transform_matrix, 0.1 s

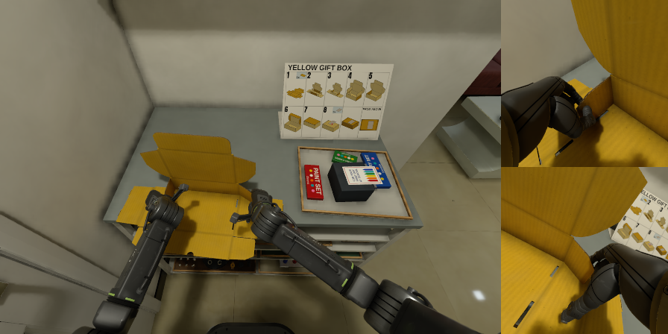R 492 1 807, 20 26 -94, 97 -15 17, 60, tips 12 -10 103, 12 89 104, 5 37 62, -8 34 56, -17 32 51. L 522 280 794, 46 -10 -88, -39 -91 -10, 0, tips 20 -38 89, 15 -49 90, 5 -38 52, -8 -35 47, -18 -35 43. Base. Camera 127 0 1456, 63 0 -78, 0 -100 0
right matrix: 0.097 0.975 0.201 0.492 0.954 -0.149 0.261 0.001 0.285 0.166 -0.944 0.807; gripper: 0.060; thumb: 0.012 -0.010 0.103; index: 0.012 0.089 0.104; middle: 0.005 0.037 0.062; ring: -0.008 0.034 0.056; little: -0.017 0.032 0.051
left matrix: 0.796 -0.393 0.460 0.522 -0.392 -0.914 -0.102 0.280 0.461 -0.099 -0.882 0.794; gripper: 0.000; thumb: 0.020 -0.038 0.089; index: 0.015 -0.049 0.090; middle: 0.005 -0.038 0.052; ring: -0.008 -0.035 0.047; little: -0.018 -0.035 0.043
base: 0.000 0.000 0.000

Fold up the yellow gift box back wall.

right matrix: 0.030 0.983 0.183 0.463 0.972 -0.072 0.225 0.035 0.234 0.171 -0.957 0.805; thumb: 0.012 -0.010 0.104; index: 0.013 0.089 0.104; ring: -0.008 0.034 0.055
left matrix: 0.799 -0.397 0.451 0.522 -0.394 -0.913 -0.107 0.279 0.454 -0.092 -0.886 0.788; thumb: 0.019 -0.058 0.072; index: 0.020 -0.028 0.074; ring: -0.008 -0.035 0.048
